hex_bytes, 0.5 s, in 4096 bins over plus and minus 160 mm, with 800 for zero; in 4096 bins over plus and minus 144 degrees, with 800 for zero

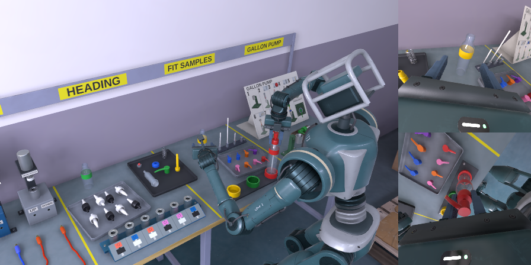R 344 855 1355, 0 100 0, 98 0 -22, 30. L 21 926 1430, -8 24 97, 100 0 8, 76. Base. Camera 1052, 0 51 86, 100 0 0

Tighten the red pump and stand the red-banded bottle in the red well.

8008008088008008009DC8008008008008008004E9800800800
